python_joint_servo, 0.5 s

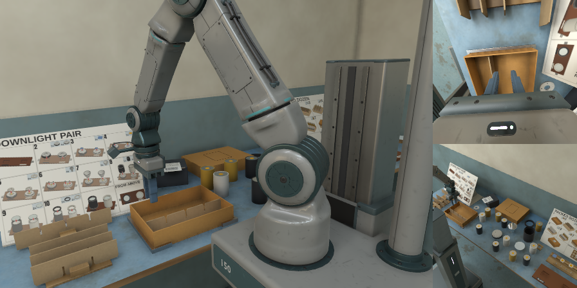R joints 63 25 -10 122 8 34 -77, 196 -393 103, 0 1 -100, -1 -100 -1, 26. Torso joints 519. Base. Camera 468 363 469, -53 -80 -27, -83 56 -3
arm.servo_j([1.092, 0.440, -0.173, 2.126, 0.137, 0.594, -1.350])
arm.gripper.move(0.026)
torso.move(0.519)
base.move(0.000, 0.000, 0.000)

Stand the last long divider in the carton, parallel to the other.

arm.servo_j([0.951, 0.607, -0.155, 1.795, 0.138, 0.755, -1.167])
